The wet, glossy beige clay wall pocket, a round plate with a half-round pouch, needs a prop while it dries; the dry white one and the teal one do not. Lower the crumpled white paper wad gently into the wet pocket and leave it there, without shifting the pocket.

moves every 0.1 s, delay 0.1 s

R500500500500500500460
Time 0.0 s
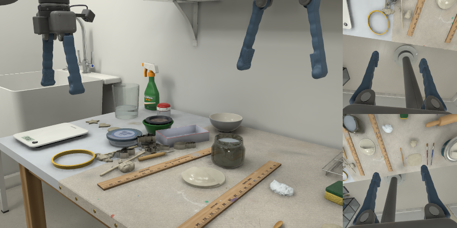C515 R547519390500600500571500430124e467472402 L437536434500600500571500430124e354470435

R503507504501500499460
R506519511502501498460
R511533520504501496461
R515544527505502495500
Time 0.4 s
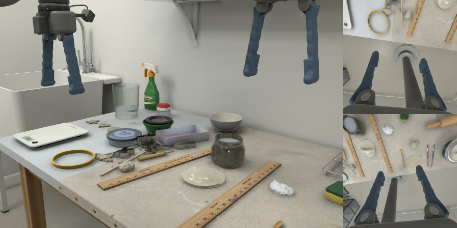C515 R549524393502600502571500429084e467476402 L437536434500600500571500430124e354470435

R518551532506502493500
R520555534506502493500
R520557535507502493500
R520557535507502493500
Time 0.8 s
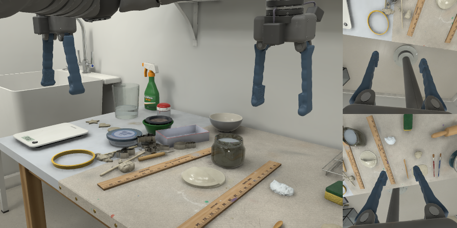C515 R555540403508599507569499428082e466485403 L437536434500600500571500430124e354470435

R520558535507502492500
R520557535507502492500
R521557535507502492500
R521556535507502492500
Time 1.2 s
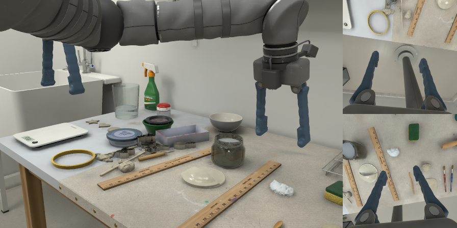C515 R561560415517598514567499426082e467499401 L437536434500600500571500430124e354470435

R520556535507502492500
R519555535508502492500
R518551532507502493500
R516544528506502494500
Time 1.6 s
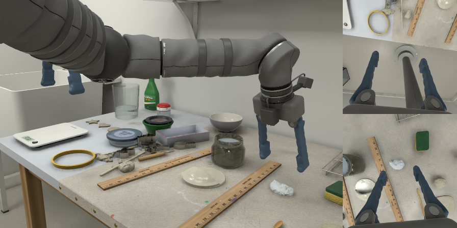C515 R568579427525595521565499424082e469512397 L437536434500600500571500430124e354470435

R511531520505501495500
hold
R502505504
R501500501
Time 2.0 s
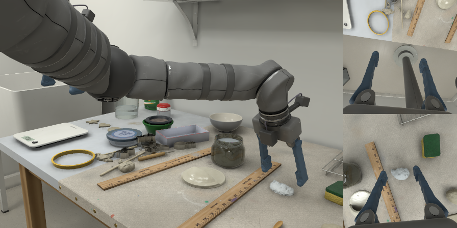C515 R571589433530592525564500424082e472520393 L437536434500600500571500430124e354470435

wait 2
R501503499
R502506498
R502511497
R502514497500501500500
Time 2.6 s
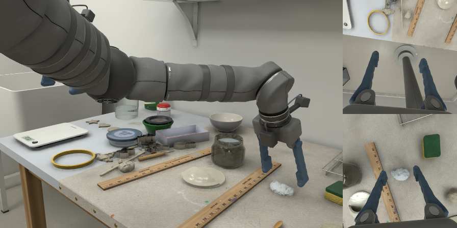C515 R572590433530592525565500424082e472521393 L437536434500600500571500430124e354470435

R502516497
R502515498
R501511499
hold
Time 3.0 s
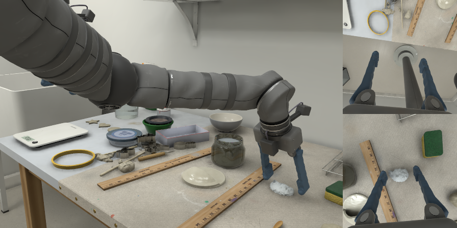C515 R573594432530592525564500423082e474524392 L437536434500600500571500430124e354470435

hold
hold
hold
Re501513493
Re503525485
